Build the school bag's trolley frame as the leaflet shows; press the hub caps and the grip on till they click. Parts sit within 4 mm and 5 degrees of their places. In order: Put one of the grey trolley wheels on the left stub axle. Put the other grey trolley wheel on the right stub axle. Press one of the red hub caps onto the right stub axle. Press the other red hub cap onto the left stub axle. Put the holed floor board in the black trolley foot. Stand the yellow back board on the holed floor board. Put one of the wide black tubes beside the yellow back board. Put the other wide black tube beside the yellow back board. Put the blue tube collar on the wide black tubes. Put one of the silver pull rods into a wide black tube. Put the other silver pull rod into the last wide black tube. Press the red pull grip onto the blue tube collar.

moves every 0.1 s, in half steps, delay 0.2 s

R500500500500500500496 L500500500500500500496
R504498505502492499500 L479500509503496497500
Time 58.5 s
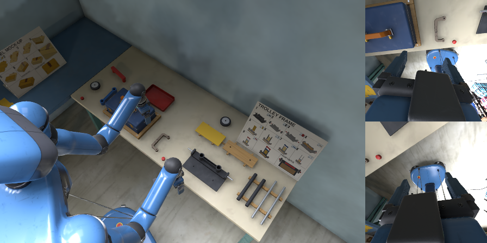C558 R490851372500600500555500417094e450809305 L447838465500600500555500416094e401804405

R512498511503480495500 L446502526506492495500
R516498516505470491500 L421506536509488492500
R517498517505466488500 L412506541511486491500
R518498519504466489500 L408506542512486490500
R518498519504466489500 L409504544514486491500
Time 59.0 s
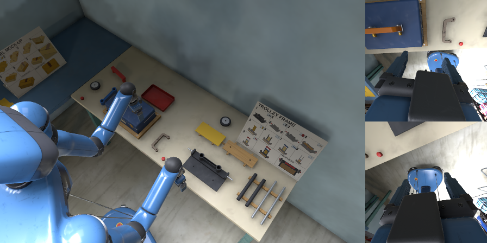C558 R493851375504600503569500427090e450809306 L435839471504600505561502421090e395806403

R521498519504464489500 L409504544512486493500
R520498518503464487500 L409506544512486493500
R520498518501466486500 L409506544512486493500
R518498519501466486500 L409504544512486493500
R518496519501466486500 L408504542512484490500
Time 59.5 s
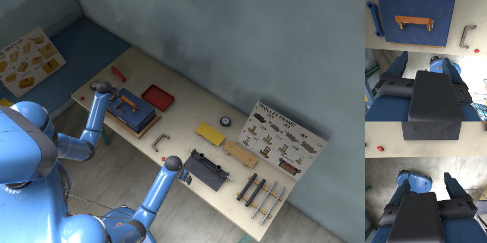C558 R498851380513599509588493454090e451809307 L409841483511598518571505430090e384809399

R518496519500466487500 L408506542512484490500
R518498519499466486500 L409506544512486493500
R520498518499466486500 L409504544512486493500
R520496518499466486500 L409504544512486493500
R520496518499468486500 L408504545512486493500
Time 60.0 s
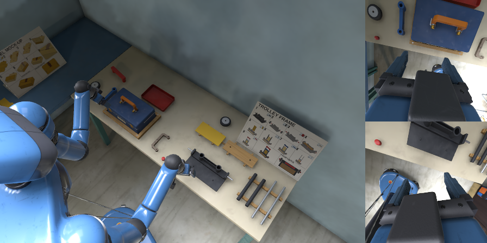C558 R503850386522596515597480485090e451808309 L383842495517594531580505441090e377809400

R517498517497468484500 L406504543514484491500
R517498517496468483500 L408502542514484491500
R517496517496468483500 L408502542511486491500
R517496517494468484500 L408504545511486491500
R518498519494466484500 L408504545514486491500
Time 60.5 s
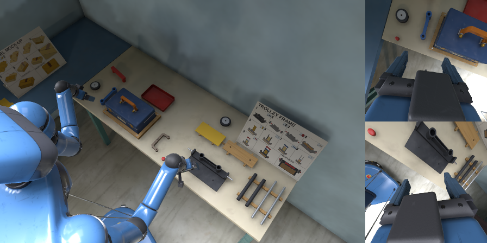C558 R508850391530593521593466516090e452808310 L358843506519588544588504453090e368807404

R518498519496468483500 L408504542514486491500
R518496516495468481500 L411502540512486493500
R518496516493468482500 L415500539512486493500
R518496516493470482500 L440500528508490494500
R517496517492470481500 L475500513
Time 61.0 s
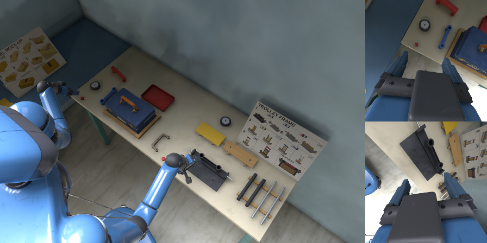C558 R513849396538589527576454546090e452807311 L332845518520580556594501465090e357802413

R517498517492470481500
R518498516490470482500
R520496515490470482500
R518496516492470481500
R517496517491470479500
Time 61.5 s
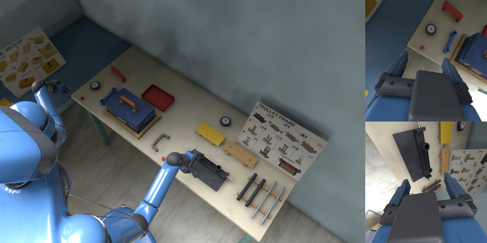C558 R518848401544584532550447569090e453807312 L326845521520579558595500468090e353799416

R515496519489470480500
R515496519489472480500
R517496517491472479500
R516498516489472478500
R517498514488472479500
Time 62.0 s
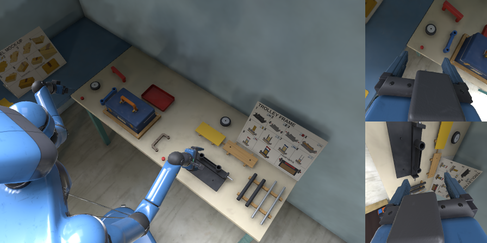C558 R523847406550578538518448584090e454806314 L326845521520579558595500468090e353799416

R516496516488472479500
R516496516488474479500
R517496517488474479500
R517496517488474476500
R516496516488474476500
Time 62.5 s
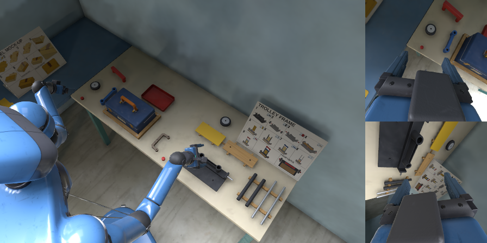C558 R527847410555572543485458589090e455805316 L326845521520579558595500468090e353799416

R516496516487474477500
R516496516487474477500
R516496516487476477500
R516496516487476477500
R516496516485476476500
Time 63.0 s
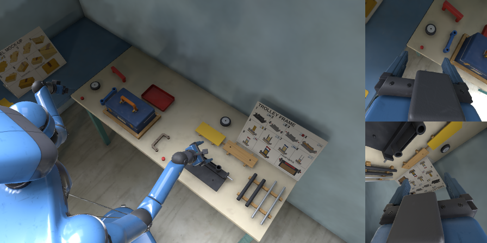C558 R532846415559565549455476586090e457804317 L326845521520579558595500468090e353799416

R516498516485478476500
R516496516488478479500
R510496510492484484500
R503498503
hold
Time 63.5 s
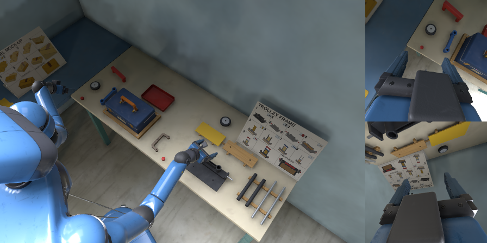C558 R536845420561558554434498575090e459802320 L326845521520579558595500468090e353799416

hold
hold
B501500500
B505501501
B510503502
B514504504
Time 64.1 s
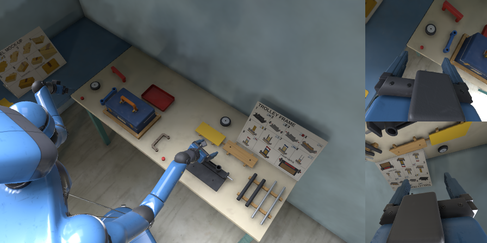C558 R536845420561557555433500575090e459802320 L327845521520579558595500468090e353799416

B518505505
B523506505
B527507506
B530507507
B532508508
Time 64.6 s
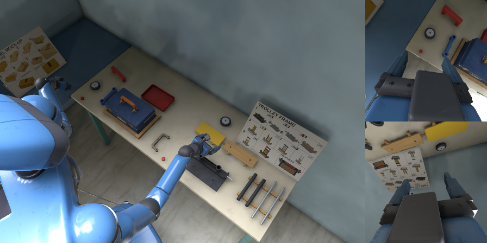C558 R541845430560557556432500574090e465802328 L330845527519579559595500470090e358799422

B534509508
B536510509
B538510509
B538510509
B538509509
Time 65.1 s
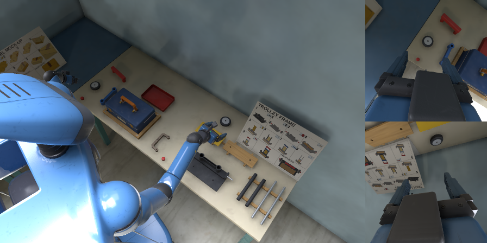C558 R550845449558557558430500571090e477802344 L336845540517579559596500473090e367799435

B536509509
B535509508
B533509507
B531508507
B528507507
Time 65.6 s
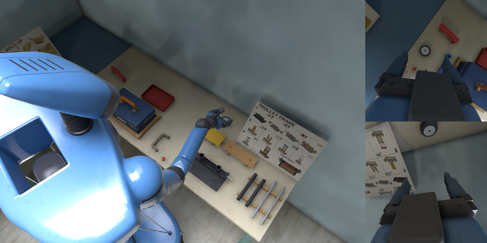C558 R560845470556557559428500569090e490802363 L343845554515579560597500476090e377799450

B525506506
B521505505
B516504504
B511503503
B507502502
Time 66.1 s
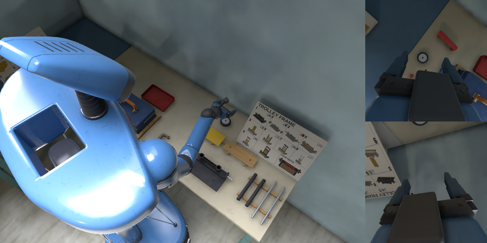C558 R566846485555558560426500567090e499802377 L347845564513579560598500478090e384799461

hold
hold
hold
hold
hold
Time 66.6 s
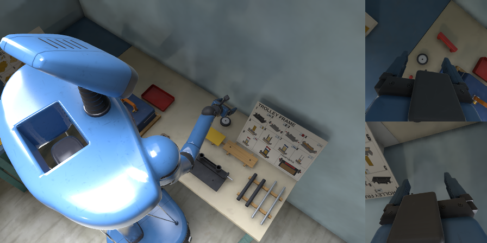C558 R567845487555557561426500567090e501802380 L348845565513579560598500479090e385799464

hold
hold
R500506500e500508500 L500506500e500508500
R499518498e500520500 L499518498e500520500
R499530498e500532500 L499530498e500532500
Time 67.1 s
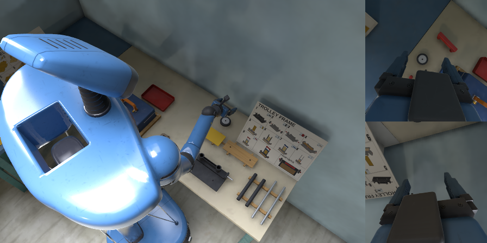C558 R567845488555557561426500567090e501802380 L348845565513579560598500479090e385799464

R500540500e500538500 L500540500e500538500
R501550502e501540502 L501550502e500540500
R501552502e501540502 L501552502e500540500
R500546500e500540500 L500544500e500540500
R499538498e500540500 L499538498e500540500
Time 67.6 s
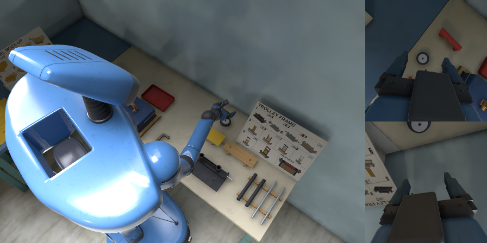C558 R567856487555557561426500567090e501810380 L348856565513579560598500479090e385807464

R499534498e499540498 L499534498e500540500
R499536498e500540500 L499536498e500540500
R500540500e500540500 L500540500e500540500
R500542500e500540500 L500540500e500540500
R500540500e500540500 L500540500e500540500
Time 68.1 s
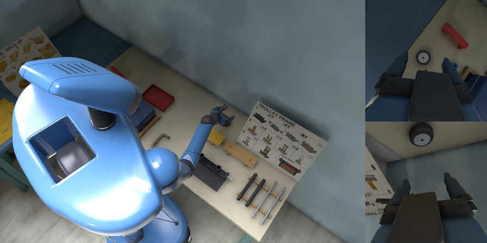C558 R567867487555557561426500567090e501821380 L348867565513579560598500479090e385818464

R500536500e500540500 L500538500e500540500
R500536500e500540500 L500538500e500540500
R500540500e500540500 L500538500e500540500
R500538500e500540500 L500536500e500540500
R502536499e499542498 L500536500e500542500
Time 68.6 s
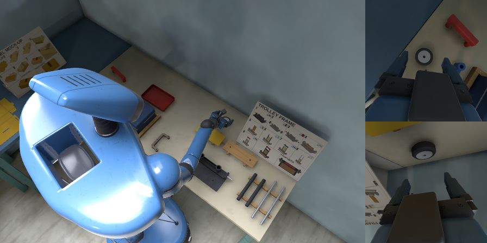C558 R567879487555557561426500567090e501833380 L348878565513579560598500479090e385829464

R501530497e499544498 L500530500e500542500
R499520498e499530498 L500518500e500530500
hold
hold
L501502497
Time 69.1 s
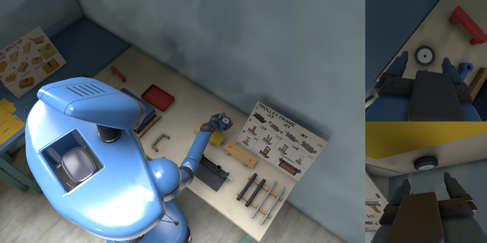C558 R567886487555557561426500567090e501843380 L348886565513579560598500479090e385840464

hold
hold
R508524512 L502526511
R513546523 L504550521
R513548523 L505550523500498500500
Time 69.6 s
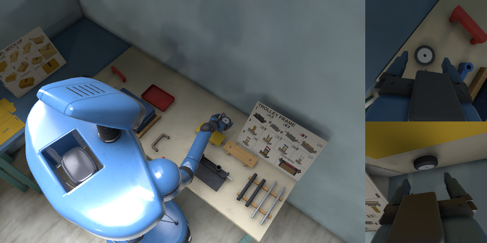C558 R567887488555557561426500567090e501843380 L348887565513579560598500479090e385840464

R510540520 L503540519
R508526512500498500500 L502528511
R506514506 L502514506
R503506501 L500506500
hold
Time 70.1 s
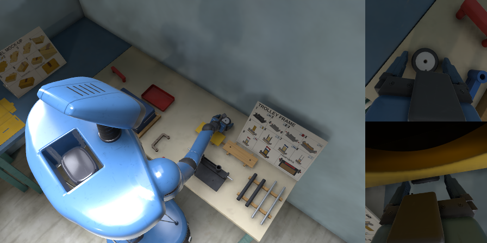C558 R570897493555557561425500566090e506837389 L349898570513579560598500480090e384837468

L500500500
R498500501500500500460 L500500500500500500460
R500500500500500500460 L500500500500500500460
R500500500500500500460 L500500500500500500460
L500500500
R500500500500500500460
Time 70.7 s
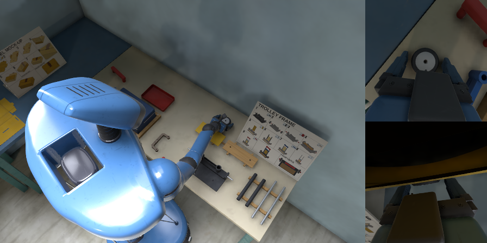C558 R570898493554557561425500566090e506836390 L349899570513579560598500480090e384836469

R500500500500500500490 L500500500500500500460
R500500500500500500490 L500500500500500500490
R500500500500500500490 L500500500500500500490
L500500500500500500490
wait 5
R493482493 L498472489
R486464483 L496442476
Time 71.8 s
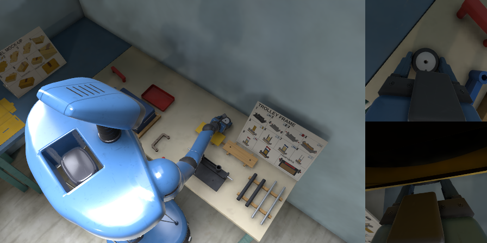C558 R570898493554557561425500566069e506836390 L349899570513579560598500480068e384836469

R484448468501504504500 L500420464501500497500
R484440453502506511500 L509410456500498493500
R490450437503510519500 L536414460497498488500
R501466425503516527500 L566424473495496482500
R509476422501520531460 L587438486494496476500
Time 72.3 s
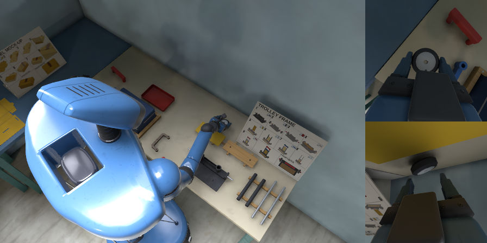C558 R567886485553560560427495569070e501843380 L350881562514579560598497481068e387841462

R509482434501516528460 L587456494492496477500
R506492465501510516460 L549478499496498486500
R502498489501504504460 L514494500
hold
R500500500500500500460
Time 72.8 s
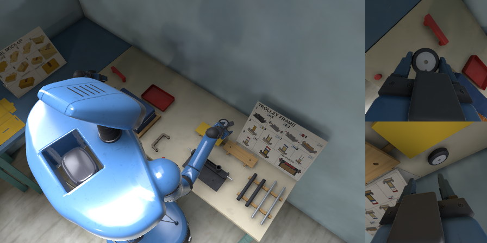C558 R568881470546570555439480577055e500848369 L368869559525578557597480485068e392844459

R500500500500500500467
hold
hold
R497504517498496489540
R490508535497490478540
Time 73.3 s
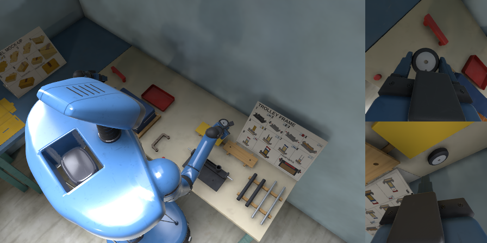C558 R568881470546570555439480577000e500848369 L367869559525578557597480485068e392844459

R481510548497484471540
R477512549497482471540
R480514542497486478540
R488516532500490486540
R494510516500494493540
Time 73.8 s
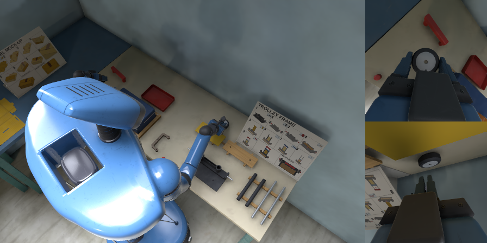C558 R564884480554560559428496569016e498847372 L367869559525578557597480485068e392844459

R498502504501498497540
R500500500500500500538
hold
hold
hold
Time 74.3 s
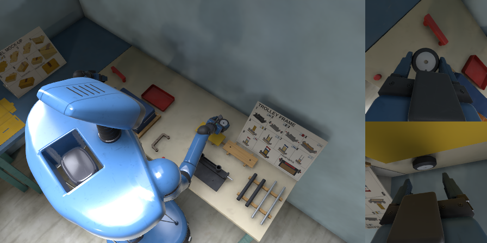C558 R562886483555557561425500567088e498846375 L367869559525578557597480485068e392844459

hold
R508522509
R518544520
R519546521
R515536516
R509524511
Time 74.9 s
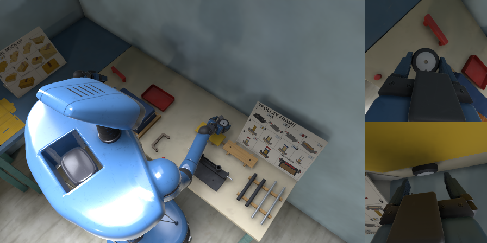C558 R565892486555557561426500567090e500844378 L367869559525578557597480485068e392844459

R506514506
R503506501
R500502500
hold
R500500500500498500460
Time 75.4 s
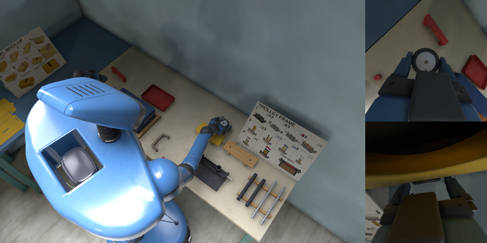C558 R567898488555557561426500567090e503841383 L367869559525578557597480485068e392844459

R500500500500500500460
R500500500500500500460
R500498500502500499460
R502498499500500500460
R500498500500500500490
R500498500500500500490
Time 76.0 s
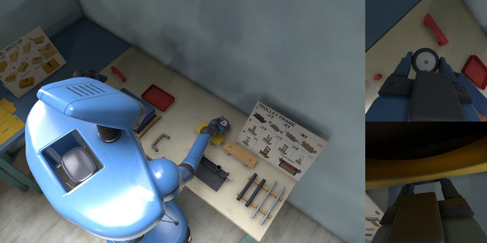C558 R567898489555557561425500567069e503841383 L367869559525578557597480485068e392844459

R500500500500500500490
hold
hold
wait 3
R492478491 L528472503497498499500
R484456479 L559448507492496498500
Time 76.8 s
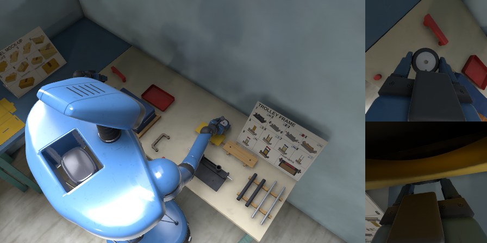C558 R567898489555557561425500567069e503841383 L367869559525578557597480485068e392844459

R483446459502504506500 L579448494485494495500
R487442444503508515500 L592460476480492494500
R497452433503514522500 L598472460477490494500
R505466427501518528500 L599484450474490493500
R510476427502518532500 L596494446473490491500
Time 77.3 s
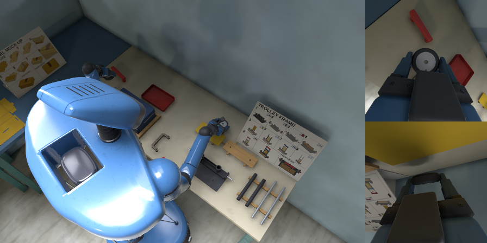C558 R564885479552561560428494569069e498847373 L387858557525584548597475493068e397844462

R509480430502518532500 L596496447473488491500
R511484429502518532500 L600498452476486489500
R512484430504518531500 L604498461482484488500
R512486430502520532500 L606500464487484484500
R512488430502520532500 L606502462487484484500
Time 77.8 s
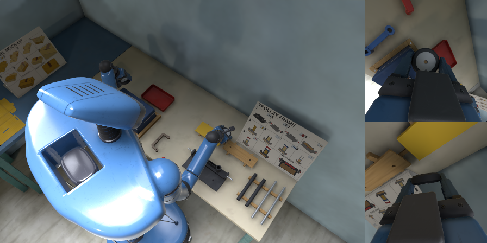C558 R566879459542574553446473580069e498850363 L414856544527591532594468512068e407847459

R512490430502518532500 L604506458484486482500
R511490433502518532500 L601508453482486480500
R511490433502520532500 L596512446480488480500
R511492433502520532500 L595516440475490480500
R511494433502518532500 L590518434472490483500
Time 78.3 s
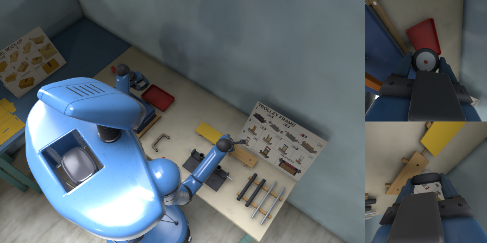C558 R569876441527583549471459586069e500851358 L443858533537590523585457531068e415849453

R511494433502518532500 L587520429470490484500
R511494436504518531500 L583522422469492485500
R509498437504518531500 L575524417466494489500
R511500436502518532500 L569524412466496491500
R509500437502518532500 L564526408464496492500
